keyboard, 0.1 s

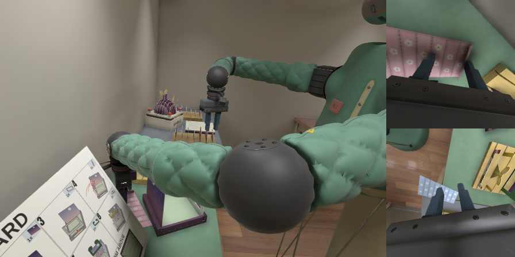R 103 296 870, 0 100 0, -90 0 -44, 30. L -204 499 643, -4 99 11, -38 -11 92, 62. Camera 519, 3 33 94, 100 -8 0

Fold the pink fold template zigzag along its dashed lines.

L> a4 f1 w8 k2 l1
